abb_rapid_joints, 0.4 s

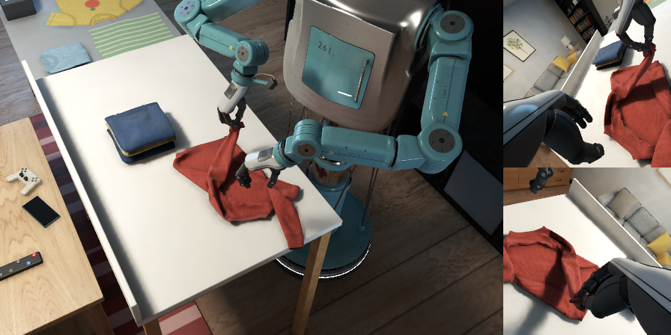R joints 51 46 -70 135 40 -105 98, 336 -173 148, -25 10 -96, 89 -36 -26, 0, tips 11 48 121, 22 55 125, 4 55 125. L joints 71 28 -78 92 70 -55 1, 494 24 175, 0 0 -100, -49 87 0, 40, tips 15 -19 124, 21 -74 125, 4 -74 125. Torso joints 419. Base. Camera 1151 478 1171, -52 -38 -76, -61 79 3
T_ROB_R: MoveAbsJ [51.3,45.6,-69.7,134.9,39.9,-105.5,98.4], vmax, fine, tool0;
T_ROB_R: g_MoveTo 0.0;
T_ROB_R: Set_thumb [11.3,48.2,120.7];
T_ROB_R: Set_index [22.0,54.8,124.5];
T_ROB_R: Set_middle [3.7,55.4,125.0];
T_ROB_L: MoveAbsJ [70.9,27.5,-77.6,91.8,70.0,-55.4,1.1], vmax, fine, tool0;
T_ROB_L: g_MoveTo 39.8;
T_ROB_L: Set_thumb [14.7,-19.5,124.5];
T_ROB_L: Set_index [21.5,-74.3,125.4];
T_ROB_L: Set_middle [4.1,-74.2,125.3];
Set_torso [418.9];
Set_base [0.0,0.0,0.0];

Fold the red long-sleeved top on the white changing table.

T_ROB_R: MoveAbsJ [52.2,44.0,-70.5,133.8,39.9,-104.3,94.9], vmax, fine, tool0;
T_ROB_R: Set_thumb [19.4,75.0,104.4];
T_ROB_R: Set_index [19.2,31.9,112.4];
T_ROB_R: Set_middle [4.4,44.1,118.4];
T_ROB_L: g_MoveTo 40.1;
T_ROB_L: Set_thumb [14.8,-19.2,124.5];
T_ROB_L: Set_index [21.4,-73.5,125.3];
T_ROB_L: Set_middle [4.1,-74.3,125.3];
Set_base [9.0,11.8,-3.7];
